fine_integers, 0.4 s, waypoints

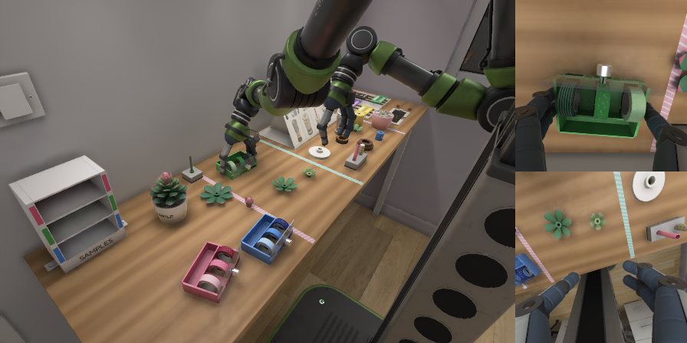R 256 -144 984, -11 -1 -99, -22 -97 4, 62, tips 0 -40 145, 12 39 147, -12 39 147. L 527 -35 826, 0 0 -100, 8 100 0, 112, tips 0 64 147, 12 -65 147, -12 -65 147. Base. Camera -8 552 1354, 49 -65 -58, -78 -63 4
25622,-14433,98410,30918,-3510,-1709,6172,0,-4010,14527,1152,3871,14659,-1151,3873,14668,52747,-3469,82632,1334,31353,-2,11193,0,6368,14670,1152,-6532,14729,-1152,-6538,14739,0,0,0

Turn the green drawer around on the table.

25641,-14448,98406,30906,-3509,-1696,6223,0,-4037,14528,1151,3889,14653,-1152,3890,14661,52719,-3475,82713,1334,31363,3,12208,0,6952,14716,1152,-7137,14802,-1151,-7145,14810,-4,3,-1
